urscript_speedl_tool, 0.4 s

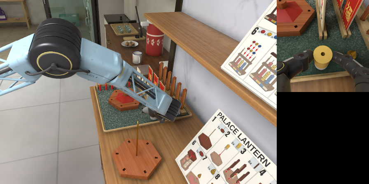R 110 675 829, -9 64 77, 99 -3 15, 30, tips 0 -28 175, 30 121 160, 0 25 177, -30 121 160. Base. Camera 1533, 2 57 82, 100 -3 0

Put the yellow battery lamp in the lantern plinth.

speedl(in_tool([0.067, -0.025, -0.131, 0.01, 0.00, -0.01]), a=5)
rq_move(231)
set_thumb([0.000, 0.020, -0.009])
set_index([0.000, -0.024, 0.017])
set_middle([0.000, -0.027, -0.016])
set_ring([0.000, -0.024, 0.017])
set_base([0.000, 0.000, 0.000])
